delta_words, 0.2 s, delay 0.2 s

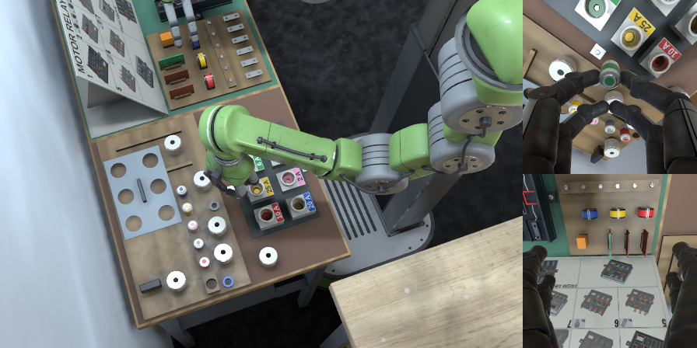R -177 1053 805, 0 100 0, 33 0 -94, 126, tips 18 -74 147, 18 74 147, -18 74 147, -18 -74 147. L -54 1137 437, 0 100 -1, 82 0 -57, 17, tips 18 16 147, 18 -17 147, -18 -8 144, -18 7 144. Base. Camera 1261, 1 93 37, 100 -1 0

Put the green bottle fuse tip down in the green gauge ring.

R right 0 L right 18 down 33 away 69 cw 1 close 15t500493498i500510497m500501500r500499500 B500500500
